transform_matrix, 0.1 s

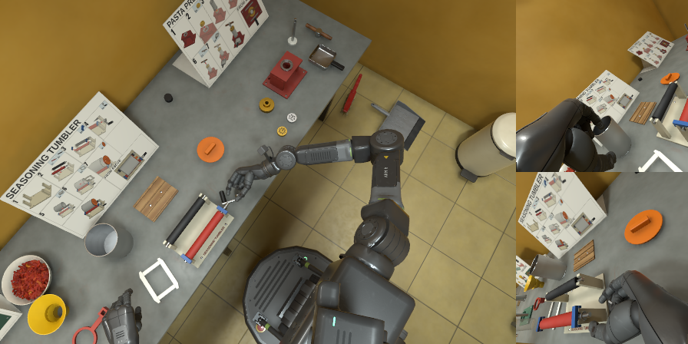R 437 -157 89, -7 98 -20, 86 -4 -50, 18, tips 15 24 125, 16 70 125, 7 43 74, -10 40 66, -22 39 60. L 451 255 241, 38 -26 -89, -74 50 -46, 25, tips 15 -19 124, 15 -75 125, 6 -44 74, -10 -40 66, -21 -39 60. Base. Camera 213 5 1225, 17 -23 -96, -82 -58 -1
right matrix: 0.501 0.863 -0.067 0.437 0.208 -0.045 0.977 -0.157 0.840 -0.504 -0.202 0.089; gripper: 0.018; thumb: 0.015 0.024 0.125; index: 0.016 0.070 0.125; middle: 0.007 0.043 0.074; ring: -0.010 0.040 0.066; little: -0.022 0.039 0.060
left matrix: -0.561 -0.735 0.381 0.451 -0.828 0.497 -0.260 0.255 0.002 -0.462 -0.887 0.241; gripper: 0.025; thumb: 0.015 -0.019 0.124; index: 0.015 -0.075 0.125; middle: 0.006 -0.044 0.074; ring: -0.010 -0.040 0.066; little: -0.021 -0.039 0.060
base: 0.000 0.000 0.000

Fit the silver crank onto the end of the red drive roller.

right matrix: 0.611 0.791 -0.023 0.437 0.054 -0.013 0.998 -0.160 0.789 -0.612 -0.051 0.085; thumb: 0.016 0.024 0.125; middle: 0.006 0.043 0.074
left matrix: -0.561 -0.735 0.382 0.451 -0.828 0.497 -0.260 0.255 0.002 -0.462 -0.887 0.241; ring: -0.010 -0.040 0.067
